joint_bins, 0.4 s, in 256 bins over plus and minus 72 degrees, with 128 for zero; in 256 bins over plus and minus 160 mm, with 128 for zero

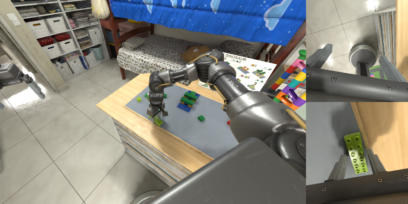R joints 87 31 -112 94 -67 -4 132, 524 -250 33, 0 0 -100, -35 94 0, 47. L joints 129 20 -129 80 -74 40 142, 592 259 360, 0 0 -100, 0 -100 0, 110. Torso joints 737. Base. Head -26 46. Camera 123 -35 654, 63 -30 -72, -44 -90 0

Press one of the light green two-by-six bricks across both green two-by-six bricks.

127 128 128 127 128 128 128 43 128 128 128 128 128 128 128 255 128 128 128 128 128 128
